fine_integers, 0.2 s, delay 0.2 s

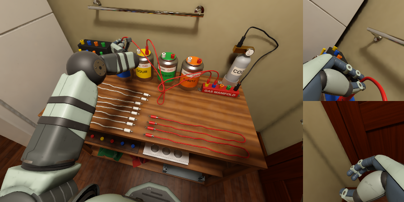R 497 -501 167, 90 -7 -42, -16 -97 -18, 26, tips 12 20 104, 20 58 105, 6 59 105, -8 34 55. L 769 345 258, 100 1 -5, 1 -100 -3, 2, tips 13 -30 106, 21 -43 106, 6 -47 106, -8 -34 56. Base. Head 14 50. Camera 130 18 583, 62 15 -77, 24 -97 0
49653,-50138,16700,-25744,3525,-16506,2601,1228,2012,10443,2005,5849,10547,569,5898,10480,-824,3409,5540,76875,34532,25836,-22567,280,-21452,233,1317,-2993,10560,2133,-4292,10585,557,-4680,10555,-818,-3392,5565,0,0,0,2395,8724

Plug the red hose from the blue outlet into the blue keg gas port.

49649,-50117,16710,-25746,3523,-16508,2591,1220,2023,10443,2007,5843,10549,572,5891,10482,-825,3409,5550,76846,34754,25600,-22562,282,-21451,0,1617,-5693,9260,1533,-2792,9885,457,-3180,9855,-817,-3396,5146,2,9,-1,2378,8724
